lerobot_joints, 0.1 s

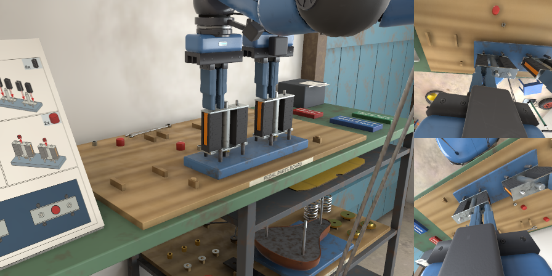R joints -27 4 99 0 -103 -137, 416 -43 144, 0 0 -100, 27 96 0, 10. L joints -18 0 104 0 -103 11, 416 107 144, 0 0 -100, -12 -99 0, 10. Torso joints 809. Base. Camera -136 627 311, 70 -64 -30, -67 -74 1
{"right_j1.pos": -27.2, "right_j2.pos": 3.7, "right_j3.pos": 99.1, "right_j4.pos": 0.0, "right_j5.pos": -102.9, "right_j6.pos": -137.1, "right_grip.pos": 10, "left_j1.pos": -18.1, "left_j2.pos": -0.3, "left_j3.pos": 103.7, "left_j4.pos": -0.3, "left_j5.pos": -103.3, "left_j6.pos": 11.2, "left_grip.pos": 11, "t1.pos": 808.8, "forward.pos": 0.0, "left.pos": 0.0, "turn_left.pos": 0.0}

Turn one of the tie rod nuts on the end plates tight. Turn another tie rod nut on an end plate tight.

{"right_j1.pos": -27.1, "right_j2.pos": 3.6, "right_j3.pos": 99.2, "right_j4.pos": 0.0, "right_j5.pos": -102.9, "right_j6.pos": -113.6, "right_grip.pos": 7, "left_j1.pos": -18.2, "left_j2.pos": -0.5, "left_j3.pos": 103.8, "left_j4.pos": -0.2, "left_j5.pos": -103.2, "left_j6.pos": -12.2, "left_grip.pos": 7, "t1.pos": 808.8, "forward.pos": 0.2, "left.pos": -0.1, "turn_left.pos": 0.0}
